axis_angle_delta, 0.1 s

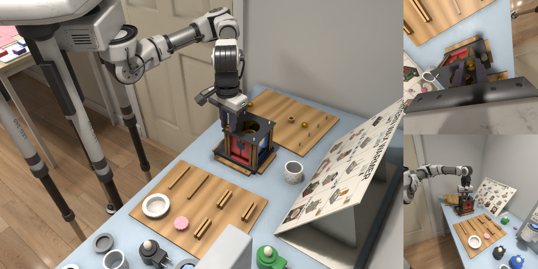R 584 -147 145, 0 0 -100, -77 63 0, 22. Base. Camera 647 -860 754, -15 73 -66, 99 13 -8

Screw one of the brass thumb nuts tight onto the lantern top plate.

position: 0.1 0.0 0.1; rotation: 0.00 0.00 -1.00 28.5; gripper: 0.0
base: 0.0 0.0 0.0
